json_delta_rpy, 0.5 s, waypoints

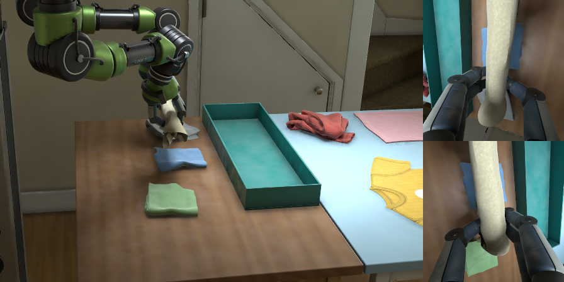R 345 56 141, 34 23 -91, 94 -4 34, 0, tips 0 -11 145, 12 7 147, -12 2 147. L 350 196 141, 32 -25 -91, -94 4 -34, 5, tips 0 15 144, 12 -9 146, -12 -7 145. Base. Camera 127 -1543 788, 18 90 -39, 98 -18 4

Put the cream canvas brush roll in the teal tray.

{"right": {"position": {"x": 68.6, "y": -94.0, "z": 2.9}, "rotation": {"roll": -0.1, "pitch": -0.2, "yaw": 1.3}, "thumb": {"thumb_x": 0.0, "thumb_y": 8.8, "thumb_z": -3.7}, "index": {"index_x": 0.0, "index_y": -8.1, "index_z": -3.6}, "middle": {"middle_x": 0.0, "middle_y": -8.1, "middle_z": -3.9}}, "left": {"position": {"x": 64.7, "y": -94.4, "z": 4.0}, "rotation": {"roll": -0.4, "pitch": 0.0, "yaw": 1.4}, "grip": 0.00, "thumb": {"thumb_x": 0.0, "thumb_y": -6.6, "thumb_z": -2.3}, "index": {"index_x": 0.0, "index_y": 6.8, "index_z": -2.6}, "middle": {"middle_x": 0.0, "middle_y": 3.1, "middle_z": -1.3}}, "base": {"forward": -0.1, "left": 0.0, "turn_left": 0.0}}
